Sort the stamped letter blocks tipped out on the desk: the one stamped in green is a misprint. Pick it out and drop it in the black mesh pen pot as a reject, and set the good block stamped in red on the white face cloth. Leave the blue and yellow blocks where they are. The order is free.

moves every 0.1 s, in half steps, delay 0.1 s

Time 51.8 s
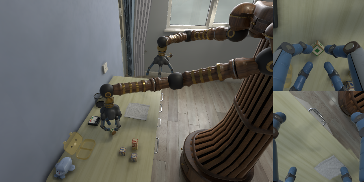C534 R550660547500600500481500402195t500390679i609500679m500609679r391500679e622600622 L459693431500600500570500572048t500534679i533500679m500466679r466500679e562620454

L500546500
L502538498e494502484
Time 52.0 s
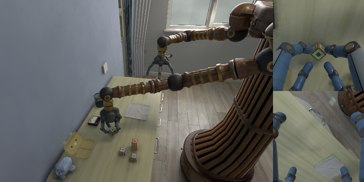C534 R550660547500600500481500402195t500390679i609500679m500609679r391500679e622600622 L458698431500600500570500572048t500534679i533500679m500466679r466500679e561621451

L502528498
L502514498
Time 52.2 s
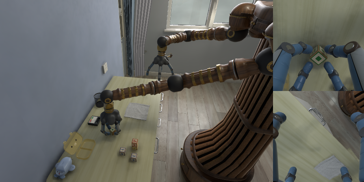C534 R550660547500600500481500402195t500390679i609500679m500609679r391500679e622600622 L458702431500600500570500572048t500534679i533500679m500466679r466500679e561622450

hold
hold
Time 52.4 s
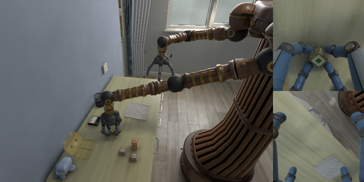C534 R550660547500600500481500402195t500390679i609500679m500609679r391500679e622600622 L458704431500600500570500572048t500534679i533500679m500466679r466500679e561622450

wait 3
L504498498
hold
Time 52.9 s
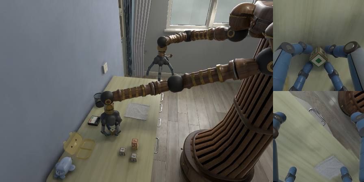C534 R550660547500600500481500402195t500390679i609500679m500609679r391500679e622600622 L458704431500600500570500572048t500534679i533500679m500466679r466500679e561622450

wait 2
Lt500495500i495500500m500505500r505500500
hold
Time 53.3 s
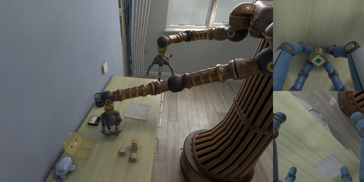C534 R550660547500600500481500402195t500390679i609500679m500609679r391500679e622600622 L458704431500600500570500572048t500534679i533500679m500466679r466500679e561622450

Lt500495500i495500500r505500500
Lt500495500i495500500m500505500r505500500
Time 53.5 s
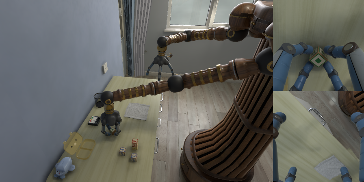C534 R550660547500600500481500402195t500390679i609500679m500609679r391500679e622600622 L458704431500600500570500572042t500530679i530500679m500469679r469500679e561622450

Lt500495500i495500500m500505500r505500500
Lt500495500i495500500m500505500r505500500
